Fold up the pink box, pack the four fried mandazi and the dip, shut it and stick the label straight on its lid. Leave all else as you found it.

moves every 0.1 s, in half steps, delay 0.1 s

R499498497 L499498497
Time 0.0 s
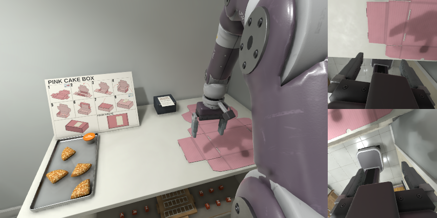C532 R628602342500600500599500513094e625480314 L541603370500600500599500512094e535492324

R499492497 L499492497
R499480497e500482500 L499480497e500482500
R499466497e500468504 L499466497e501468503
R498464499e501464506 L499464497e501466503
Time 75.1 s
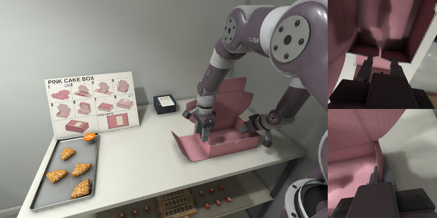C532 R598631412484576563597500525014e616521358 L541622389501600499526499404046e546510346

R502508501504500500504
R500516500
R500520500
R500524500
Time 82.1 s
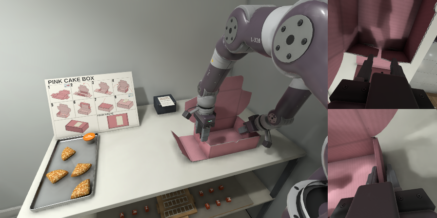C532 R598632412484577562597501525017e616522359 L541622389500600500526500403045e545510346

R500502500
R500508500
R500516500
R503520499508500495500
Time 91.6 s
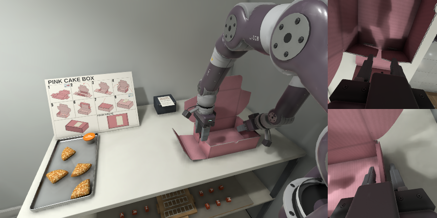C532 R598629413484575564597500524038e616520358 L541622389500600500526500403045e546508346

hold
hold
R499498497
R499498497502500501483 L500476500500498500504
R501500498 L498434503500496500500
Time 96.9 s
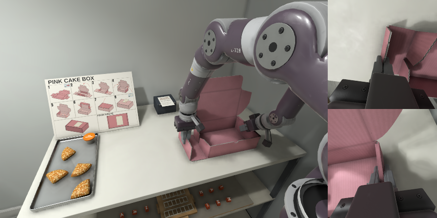C532 R598630413484574565597500524013e616520358 L523628386500600500597500524007e535515345

L510474499
L518450502
L527446506
L536452506501500498500
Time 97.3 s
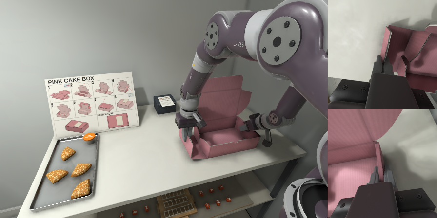C532 R598630413484574565597500524013e616520358 L525623387499600500597501524007e536511344

L544460509
L552466512
L558476513
L558486513500500496527
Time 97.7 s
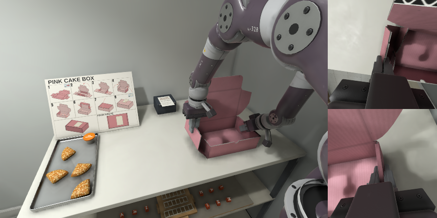C532 R598630413484574565597500524013e616520358 L532613388498600499597502524007e542503343

L538498508
L508494503503500495522
L484456492
L470426483501494498509
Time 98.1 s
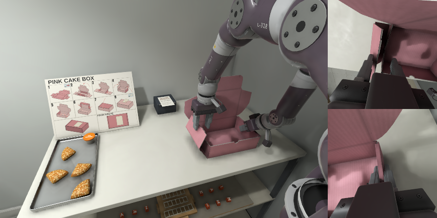C532 R598630413483574565597500524013e616520357 L540611390499600500597501525046e546501343

L464446479504460500500
L460484477509424501510
L458504476511408498500
L456508477512402496509
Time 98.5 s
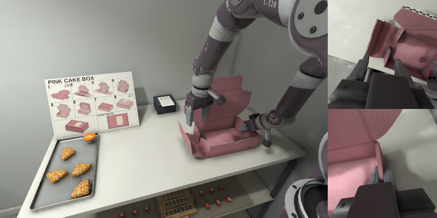C532 R598630413484574565597500524013e616520358 L532601386499600504585499552065e542492338

L456508477512402496500
L458506476512402496510
L458506476513402494500
L460508477514408492500
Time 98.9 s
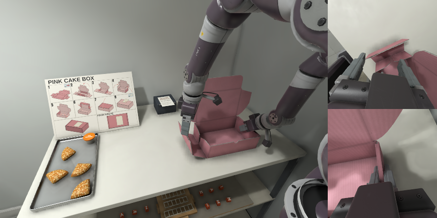C532 R598630413484574565597500524013e616520358 L523603381497599512527490596084e536490334

L475504487510444495500
hold
hold
hold
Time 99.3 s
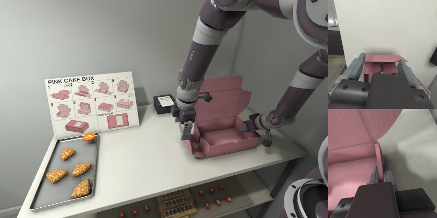C532 R598630413484574565597500524013e616520358 L517604378494598517482482597084e533489332

L494534498496500500500
L488570500492500497500
L490584501489500495500
L494584498487498494500
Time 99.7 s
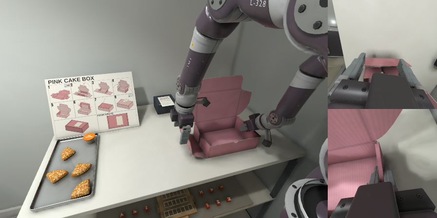C532 R598630413484574565597500524013e616520358 L515611378495599514482486597084e531496335

L501582498484496495500
L510578499484496495500
L524562503490498496500
L535536508
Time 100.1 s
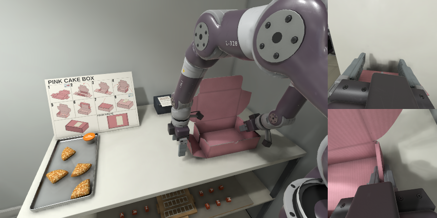C532 R598630413484574565597500524013e616520357 L515630378500600502480498598084e529514342

L540500509510506504500
L540470509520514506500
L540460509530522509500
L543466511536530514500
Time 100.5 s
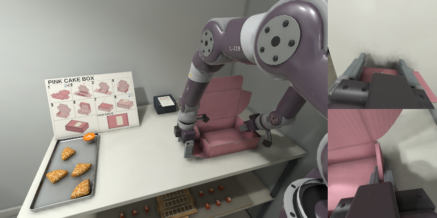C532 R598629412484573566597500524013e616520358 L522631380498600506482494598083e533513343

L548474514542536515500
L556482519544542516500
L567480526538540515500
L572482525526538512497
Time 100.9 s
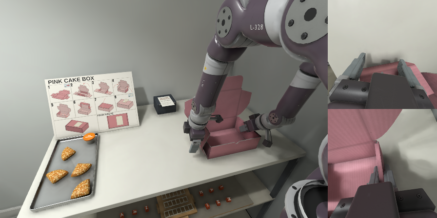C532 R598630412484575564597500525014e616520358 L530624383493595531501469595084e540505339

L562498525520544513500
L549516527514550519490
L528520530511552524500
L513518532512554529478
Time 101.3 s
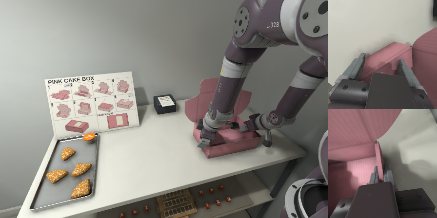C532 R598630412484574565597500524013e616521358 L543623389495588548534457583084e548506340

L502514530512554534500
L501510529511554535488
L500506526510548540500
L500502522510544544493
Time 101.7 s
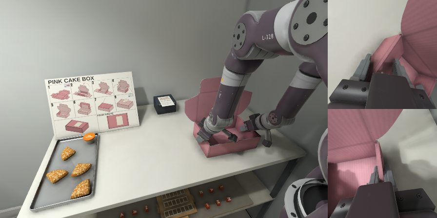C532 R598630413484574565597500523013e616521358 L545627396495583556574465557055e549513341

L499498513508540548500
L500498512506536546494
L496512507503524533500
L495522504502510515500
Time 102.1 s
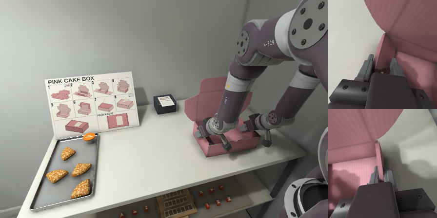C532 R598630413485574565597500523013e616520358 L544627399486576563595493529044e553516342

L496520500501502506500
L498508499
hold
hold
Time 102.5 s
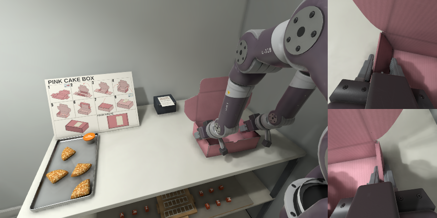C532 R598630413484574565597500523013e616520358 L544630400484574565597500524043e553520343

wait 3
L498500499
hold
L498500499
hold
hold
R499498497500498500527 L498514499500500500497
R499494497 L497528498500500500496
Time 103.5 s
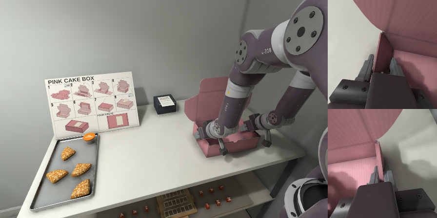C532 R598630413484574565597500523013e616520358 L544631400484574565597500524043e553520343

L497528498
R497498501 L495524497503500499485
L492522497
L490522496504502500490
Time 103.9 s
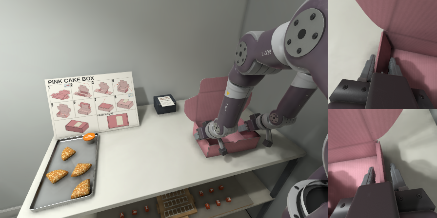C532 R598629412484574565597500524040e616520358 L543632400484576563597500525035e553521343

L488522497506502502490
L483522496506500502490
L482520495506500502490
L483520496506500502490
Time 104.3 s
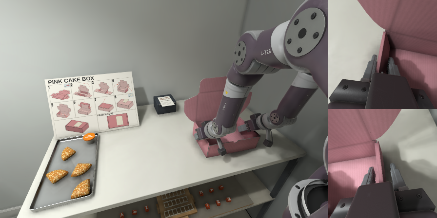C532 R599629412484574565597501524040e616520358 L542632399484577562597500525028e552521343

L485514498508502503490
L489508498508502503490
L494504498508502503490
L496502500508502503490
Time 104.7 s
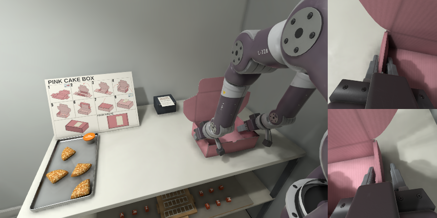C532 R598629412484574565597500524040e616520358 L540632399484577562597500525021e551521343

L496502500508502503490
L497502501508502503490
L499502502507500504491
L500502500505500503492
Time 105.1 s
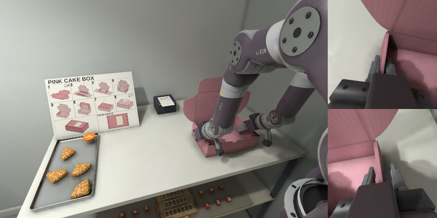C532 R598629412484574565597500524040e616520357 L540632399485576563597499524016e550521343

L500502500505500503492
L500502500505500503492
R501498498
hold
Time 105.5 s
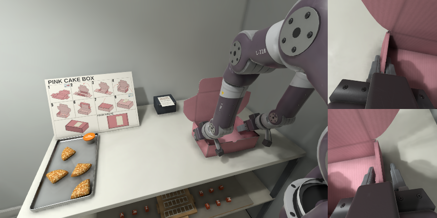C532 R598629412484574565597500524040e616520357 L540632399484576563597500524014e550521343

R504498498
hold
R501498498
hold
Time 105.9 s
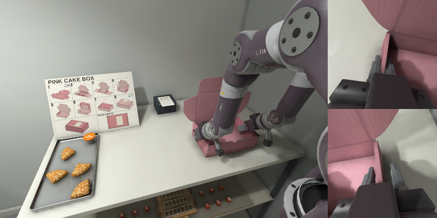C532 R598629412484574565597500524040e616520357 L540632399484576563597500524014e550521343

hold
hold
hold
hold
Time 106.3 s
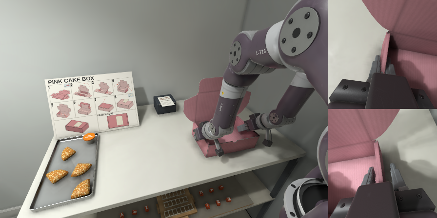C532 R598629412484574565597500524040e616519357 L540632399484576563597500524013e550521343

L500510500503500502504
L498516499
L498522499
L498526499
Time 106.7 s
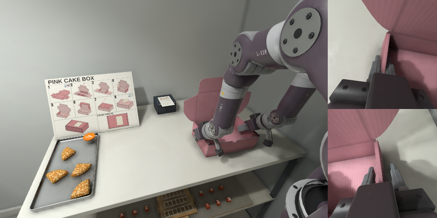C532 R598629412484574565597500524040e616519357 L540632399484575564597500524013e550521343

hold
hold
hold
hold
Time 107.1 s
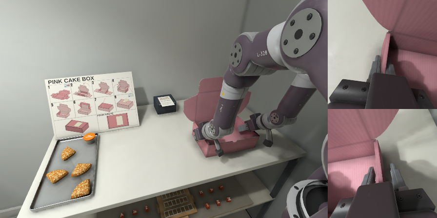C532 R598629412484574565597500524040e616520358 L540632399484575564597500524013e550522343

hold
hold
hold
hold
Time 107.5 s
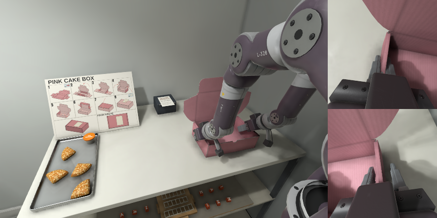C532 R598629412484574565597500524040e616520358 L540632399484575564597500524013e550522343

hold
L499526497503500502506
hold
L499526497
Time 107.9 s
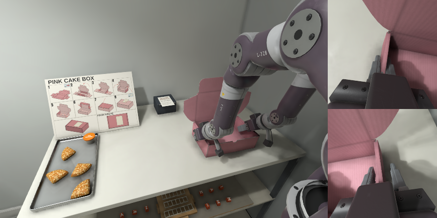C532 R598629412484574565597500524040e616520358 L540632399484575564597500524013e550522343

hold
hold
hold
hold
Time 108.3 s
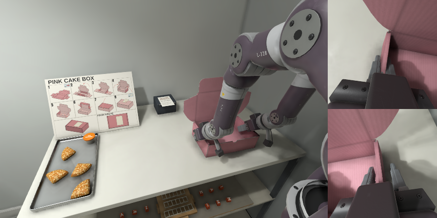C532 R598629412484574565597500524040e616520358 L540632399484575564597500524013e550522343

L498524499504500500500
hold
hold
L498526499503500502507
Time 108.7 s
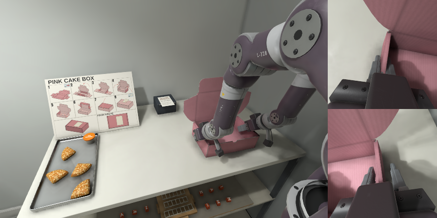C532 R599629412484574565597500524040e616520358 L540632399484576563597500525013e550522343

L498528499
L500528500504502500507
L500524500
hold
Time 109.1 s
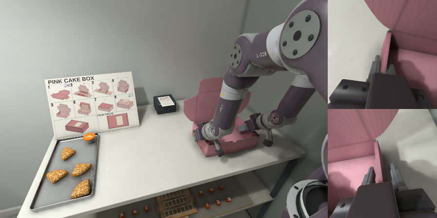C532 R599629412484574565597500524040e616520357 L540633399484576563597500525014e550522343

hold
hold
L498524499506500502524
L500526500505502503500
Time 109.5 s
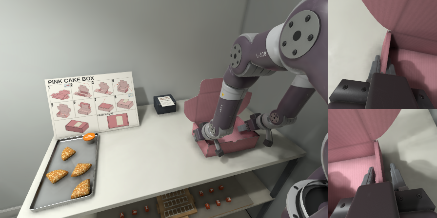C532 R598629412484574565597500524040e616520357 L540633399484576563597500525028e550522343

L502526501504510512500
L503526502504520519500
L506526502504522519500
L504528500504518517500
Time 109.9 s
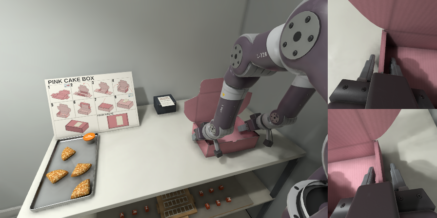C532 R599629412484574565597500524040e616520357 L541633399484577562599508515038e550523343

L502528501504512512500
L500526500507504507500
L496512500510490495500
L493496500512480484500
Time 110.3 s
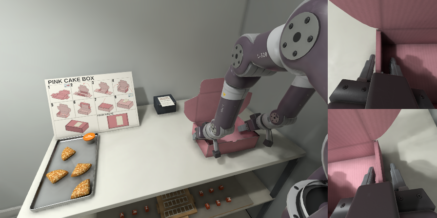C532 R598629412484574565597500524040e616520358 L541633399484577562599513509038e551523344

L493488500515478484500
L496482500513480487500
L498486496509488494500
hold
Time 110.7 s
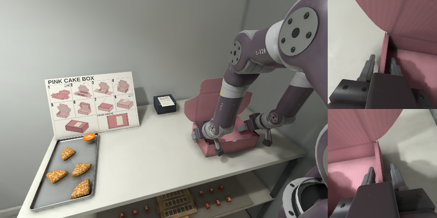C532 R598629412484575565597500524040e616519357 L540631399484575564597501524038e550520343

L500496500503500499500
L500498500
hold
R500494496 L500494496
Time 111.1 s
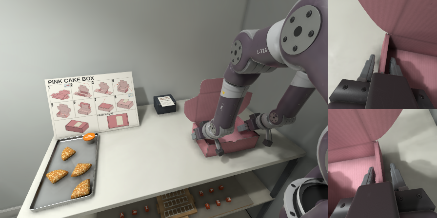C532 R598629412484574565597500524040e616519357 L540631399484575565597500524038e550520342

R506462480499496509500 L506462480503502492500
R512432463493494515505 L512430463500506486507
R515432455480494506500 L513430454485504486500
R514442456465496495507 L510442454468502487507
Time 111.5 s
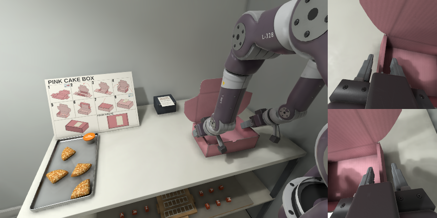C532 R600620407478576561596507527045e620511356 L541621394490576564597494522045e549512340

R513456461455500485500 L507456459454502490500
R515462462448500481507 L505462458445500493508
R515462462446500480500 L505462456442500494500
R516460463449500479500 L505460458445500493500
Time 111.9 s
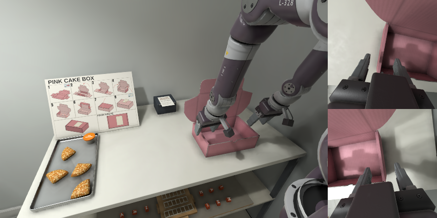C532 R603610398487594532597505525060e622494353 L543611385496594534597495524060e548495336

R510472473468500487500 L503472473464500496500
L503490488
R500498496497500498500
hold
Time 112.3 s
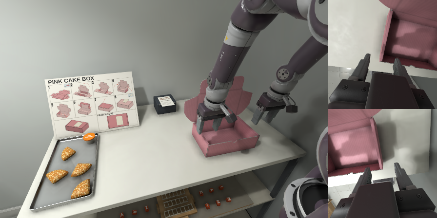C532 R605605394494599513597502525060e623489353 L543607381499599514597498524060e548490335

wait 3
R499500497 L499498497
hold
hold
R500500500 L501498498
hold
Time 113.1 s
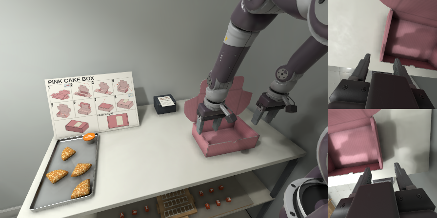C532 R604606394495599513597502525060e622490353 L543607380499599514597498524060e548490335

R501498498
R512480484497498498495 L472500496500494500503
R533452459490496496500 L421500494502482501500
R548432440485496493495 L384500492503476502503
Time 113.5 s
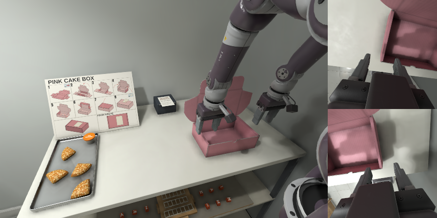C532 R606604393495599512597502525055e623488352 L541607380498599514597498526061e546490335

R551426435484494492500 L373500490503474502500
R541442450485496493500 L373500490503474502500
R521472475 L375500491504476505500
L371500494504476505504
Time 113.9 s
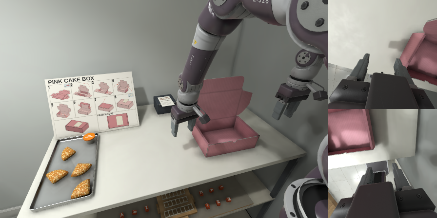C532 R615590382499600502596500528050e629476343 L515607379495599515590497544064e531493333

L371500494502478504500
L374500493501480506500
L374500489503480507500
L373498490503482507505
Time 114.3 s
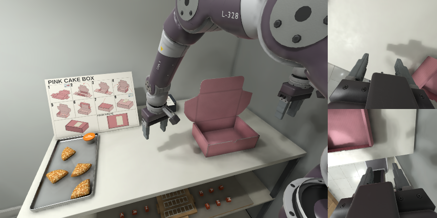C532 R616590381500600500596500528050e630475343 L487608378490598516582499558068e517498330

L375498491503484507500
L373500490503484507500
L374500493502486504500
L404498494502490504500
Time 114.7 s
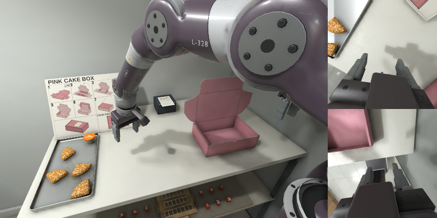C532 R616589381500600500596500528050e630475343 L458608376485598516573500568073e504508327

L456498495
L492496497501498503503
hold
hold
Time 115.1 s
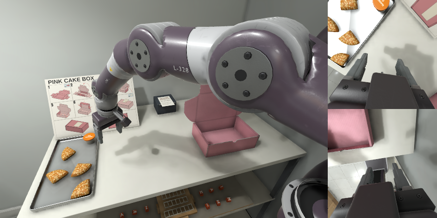C532 R616589381500600500596500528050e630475343 L445609375484597516570500571073e498515325

hold
hold
hold
hold
